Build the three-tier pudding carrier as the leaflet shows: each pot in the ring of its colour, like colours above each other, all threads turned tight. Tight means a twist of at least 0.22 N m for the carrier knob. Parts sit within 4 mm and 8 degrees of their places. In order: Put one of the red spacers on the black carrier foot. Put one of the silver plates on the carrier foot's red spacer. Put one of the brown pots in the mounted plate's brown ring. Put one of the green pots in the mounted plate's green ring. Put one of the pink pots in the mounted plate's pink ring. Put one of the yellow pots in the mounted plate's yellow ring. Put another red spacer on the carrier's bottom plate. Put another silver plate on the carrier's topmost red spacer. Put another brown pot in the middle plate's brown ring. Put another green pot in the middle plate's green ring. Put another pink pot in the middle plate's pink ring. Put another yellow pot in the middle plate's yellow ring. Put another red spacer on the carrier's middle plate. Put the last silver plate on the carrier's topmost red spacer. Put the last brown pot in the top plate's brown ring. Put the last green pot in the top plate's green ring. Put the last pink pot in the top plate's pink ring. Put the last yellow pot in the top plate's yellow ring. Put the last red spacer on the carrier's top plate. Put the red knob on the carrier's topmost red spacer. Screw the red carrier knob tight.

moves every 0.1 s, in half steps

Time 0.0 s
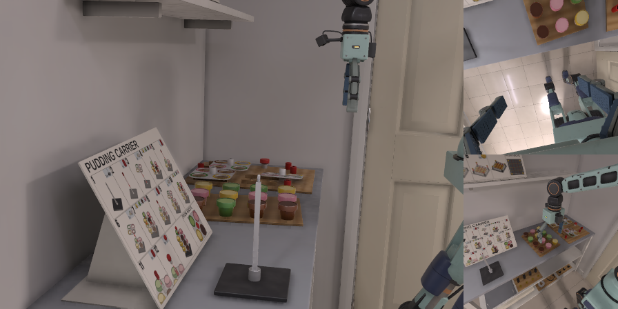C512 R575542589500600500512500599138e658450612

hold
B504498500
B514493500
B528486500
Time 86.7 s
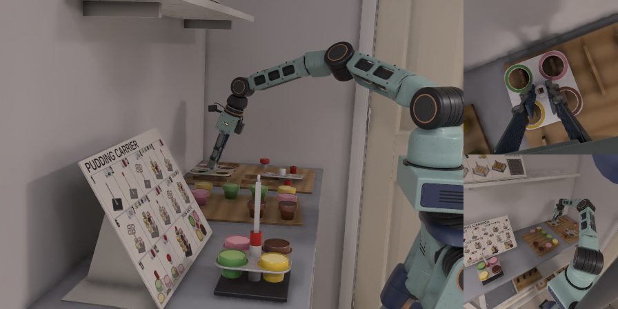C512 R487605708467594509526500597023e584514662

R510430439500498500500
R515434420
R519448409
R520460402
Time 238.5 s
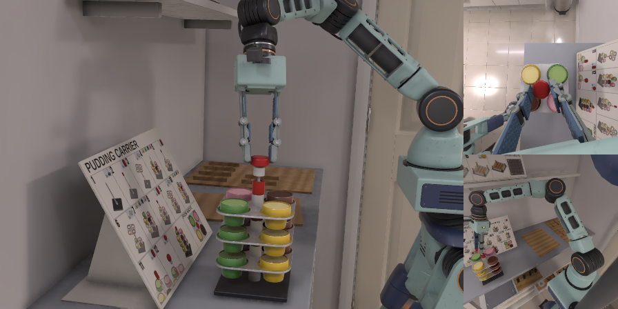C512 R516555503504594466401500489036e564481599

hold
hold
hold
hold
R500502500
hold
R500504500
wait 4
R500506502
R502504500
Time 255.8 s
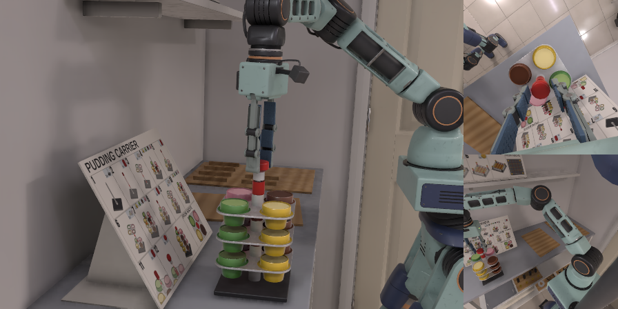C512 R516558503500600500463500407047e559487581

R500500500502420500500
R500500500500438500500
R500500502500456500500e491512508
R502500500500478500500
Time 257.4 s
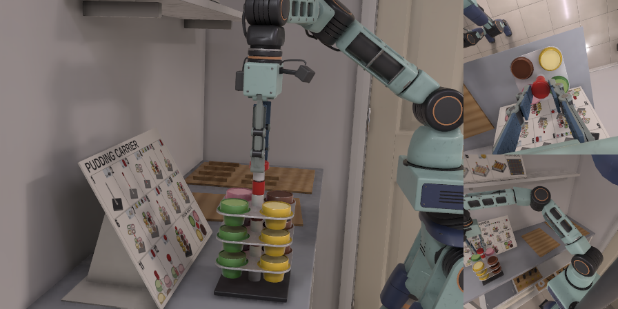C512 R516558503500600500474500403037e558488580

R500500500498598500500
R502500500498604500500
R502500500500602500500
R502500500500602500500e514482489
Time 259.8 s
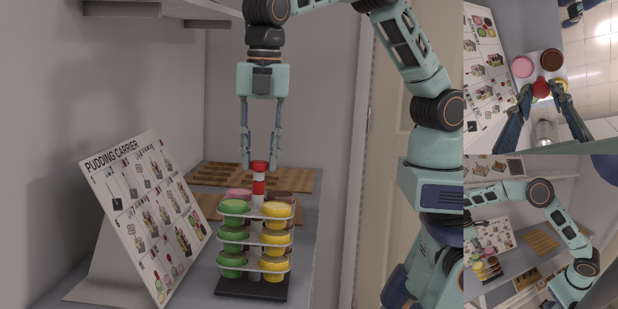C512 R516559504500600500598500482036e579471563

R503500495500544502500
R503500495500522502500
hold
R503500495500500500500
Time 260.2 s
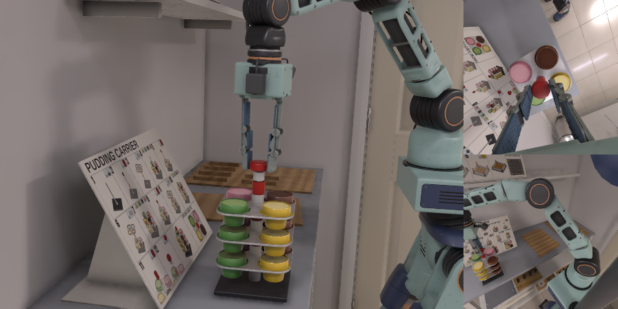C512 R516559504500600500593500462036e580471561

hold
hold
R500500500500500500500
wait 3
R502500498500498500511
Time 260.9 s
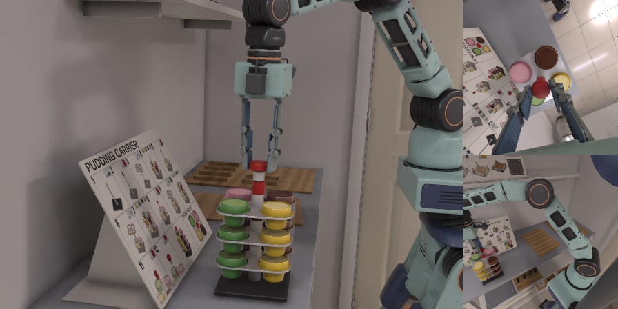C512 R516559504500600500592500461036e580471561

hold
R500500500500500500500
hold
hold
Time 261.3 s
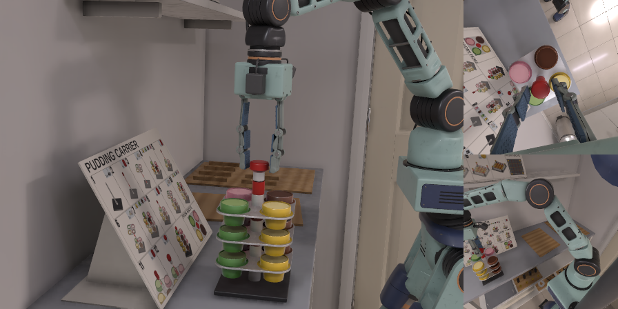C512 R516559504500600500592500462048e580471561

R502500498500486500500
R504500497500468500500
R502500498500448500500
R500500500500432502500
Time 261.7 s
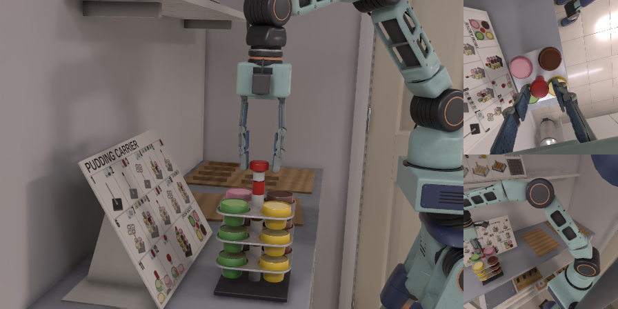C512 R516559503500600500600500490048e580471562

R500500500500416500500
R500498500500404500500
R500500500500398500500
R500500502502398500500e481508520
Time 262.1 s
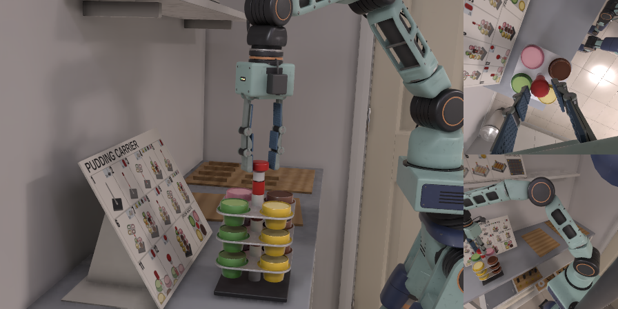C512 R517559503500600500580500560048e578472565

R500500500502398500500
R498500500500398500500
R500500500500396500500
R500500500502398500500
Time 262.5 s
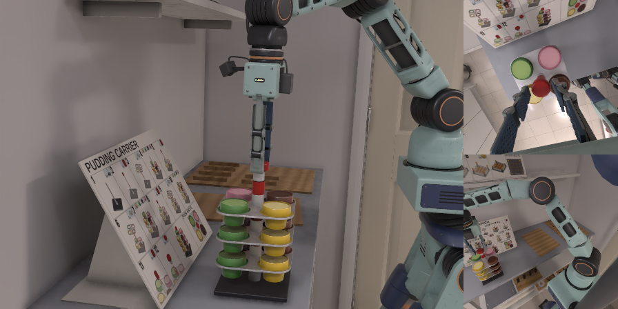C512 R517558503499600500515500599048e574473569

R500500500502398500500
R500500500500396500500e479514518
R498500502500396500500
R498502500502398500500
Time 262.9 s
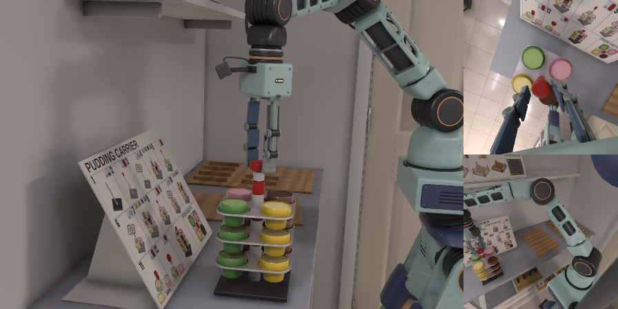C512 R516559504499600500441500581048e570476573

R500500498502398500500
R500500500502396500500
R500500502502398500500e479518516
R500500500500396500500
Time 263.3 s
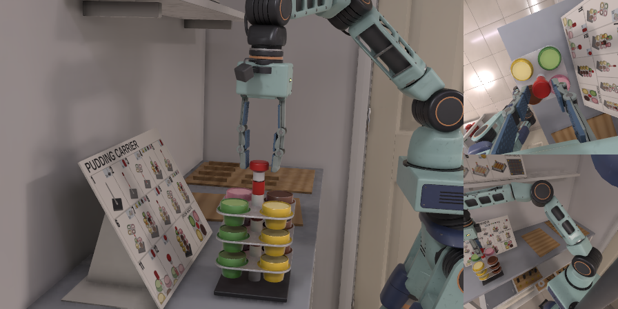C512 R517558503499600500401499515048e566479575

R500502500500398500500
R500500502502398500500
R500500500502398500500
R498500500502398500500e480524512
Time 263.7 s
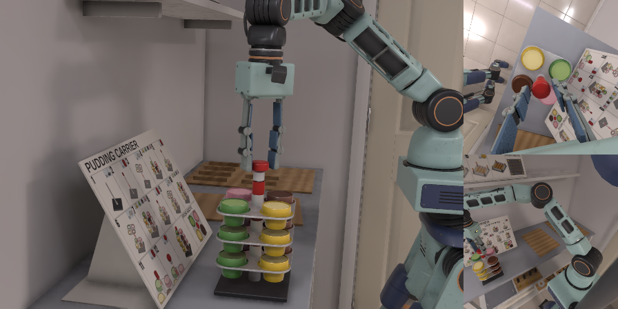C512 R517558503500600500419500441048e563483578

R500502500502398500500
R500502500500400500500
R500500500500406500500
R500500500502416500500
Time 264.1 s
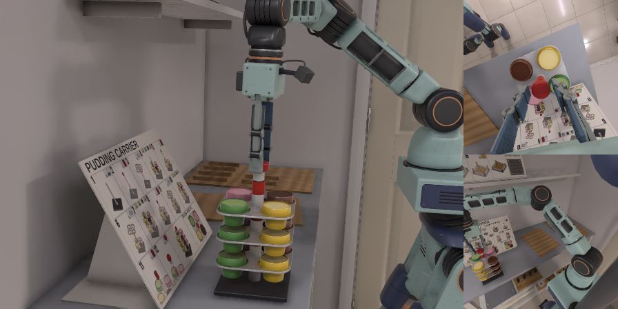C512 R517559503499600500480500402048e559487580

R500500500502436500500e487518505
R500500500500454500500
R498500500500474500500
R500500500
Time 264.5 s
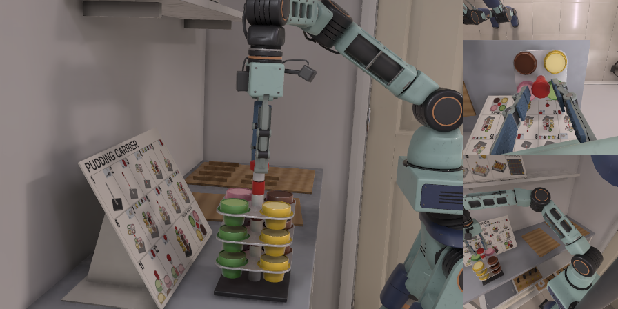C512 R516558503500600500510500400048e557490581

R502502500500498500500
R500500500500500500481
hold
R500500500
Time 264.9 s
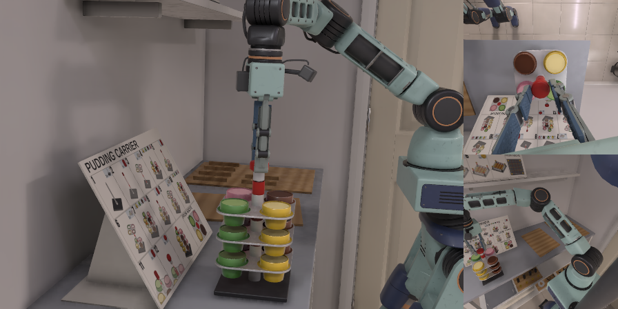C512 R516558503500600500510500401037e557490581

hold
hold
R500502500500514500500
R500502500500530500500
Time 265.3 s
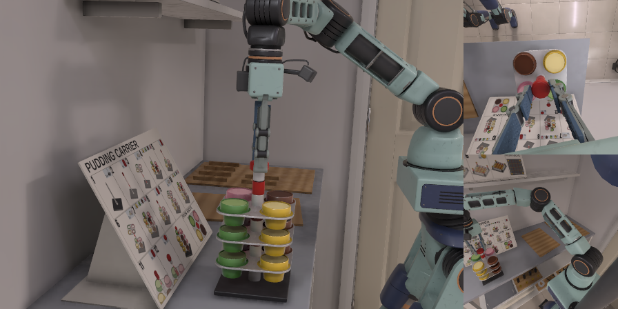C512 R516558503500600500503500400037e557490581

R502502500500550500500
R502502500498568500500
R502502500498586500500
R502502500498598500500e511484494
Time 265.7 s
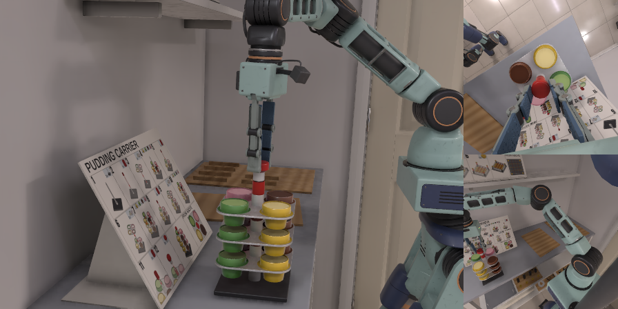C512 R516558503500600501449500414037e560486579

R502502500498602500500
R502502500498602500500
R502502500498602500500
R502502498498604500500
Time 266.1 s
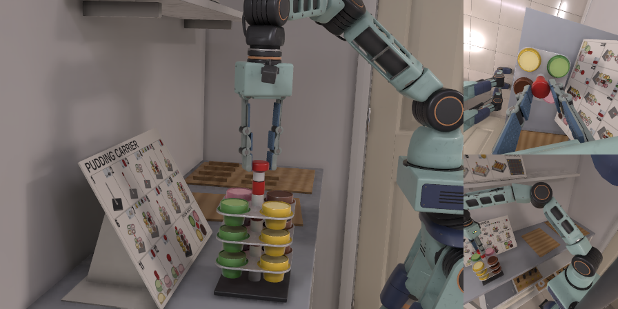C512 R516558503500600500403500475037e563482577

R502502498498604502500e517484491
R502502498498604502500
R502502498498602500500
R502502498500602500500
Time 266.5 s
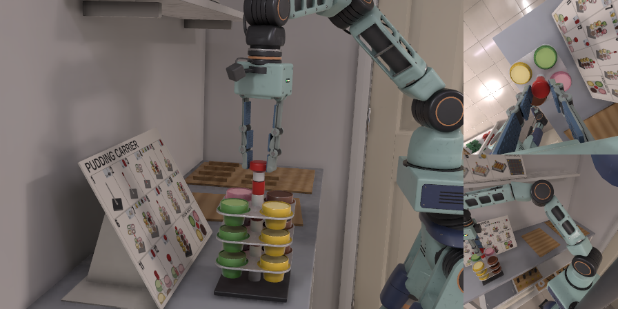C512 R516559504500600500414500552037e567479575

R502502498500604500500
R504502497500604500500
R504500497500602500500e514488489
R504500497498604500500
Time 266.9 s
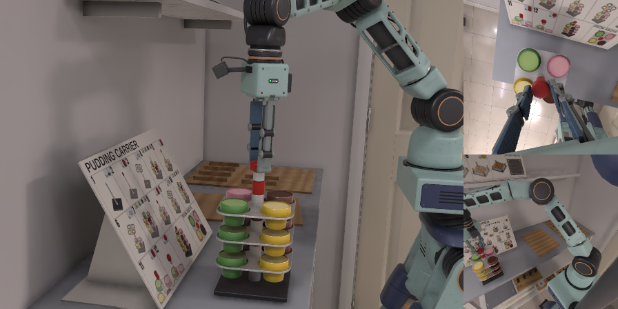C512 R516559504500600500476500597037e571476571

R504500497498602500500
R504500497498604500500
R504500497498604500500
R504500497498604500500
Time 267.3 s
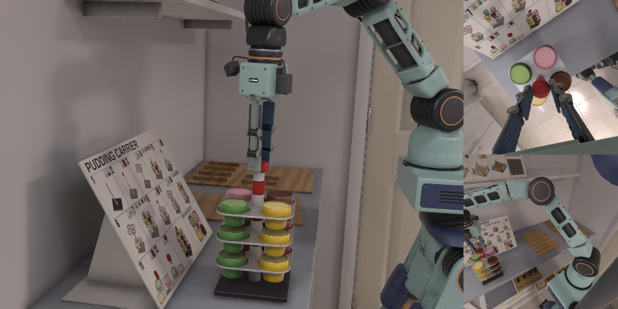C512 R516559504499600501552500586037e575473567

R504500497498604500500e512496489
R504500497498604500500
R504500497496602501500
R504500497498604500500
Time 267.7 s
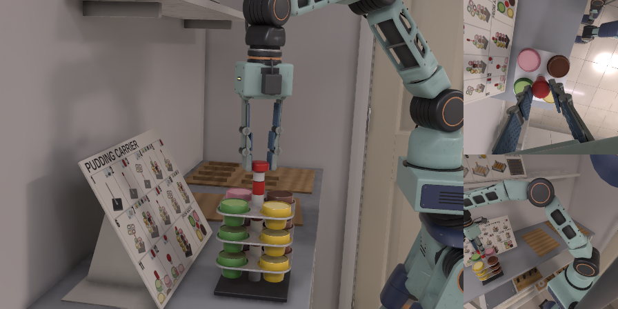C512 R516559504500600500597500523037e578472564

R504500497498596500500
R504500497500584500500
R504502497500566500500
R506502497500548500500
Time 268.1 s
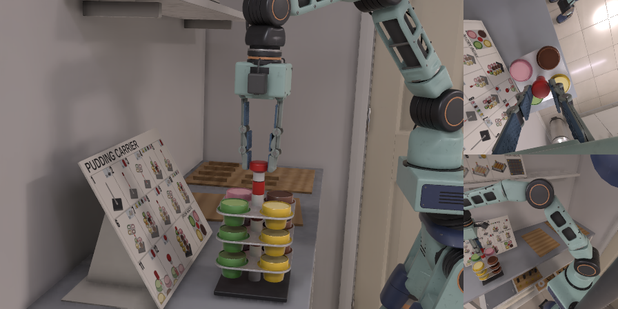C512 R516559504500600500594500466037e580471561

R506502497500526500500
R504502497500508500500
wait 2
R500500500500500500500
hold
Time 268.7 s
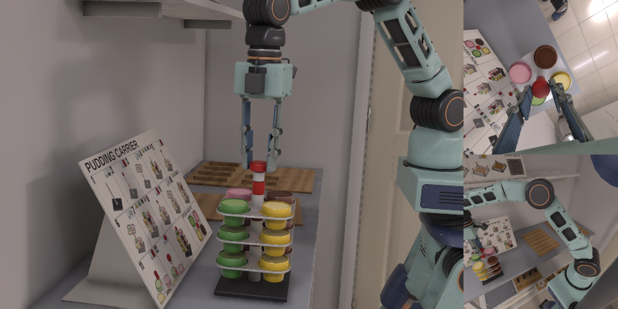C512 R516559504500600500591500458037e581471561

hold
hold
R502500500500498500510
hold
R500500500500500500500
